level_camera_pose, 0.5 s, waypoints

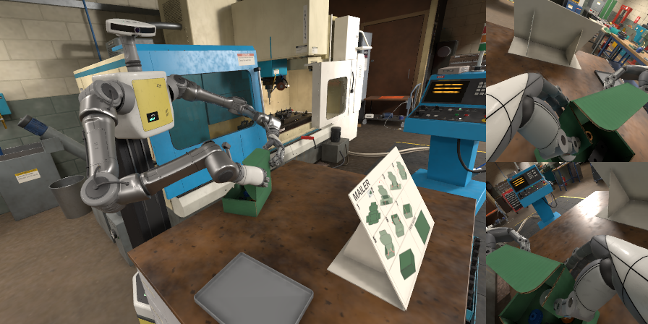R 2 382 811, -8 57 82, 98 18 -3, 41, tips 14 22 134, 25 79 135, 6 79 135, -12 80 131. L 75 383 991, -62 57 -53, -73 -18 66, 41, tips 14 -22 134, 25 -79 135, 7 -79 135, -12 -79 131. Base. Camera 1404, -3 36 93, 100 9 0
R501596453492557582598518497041t500500500i500500500m500500500r500500500 L519596498438557447427482566041t500500500i500500500m500500500r500500500 B500500500

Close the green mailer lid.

R494595457492557582599495513040i500501500 L511595499438557446437505578040t501499501i500501500r500501500 B500499500
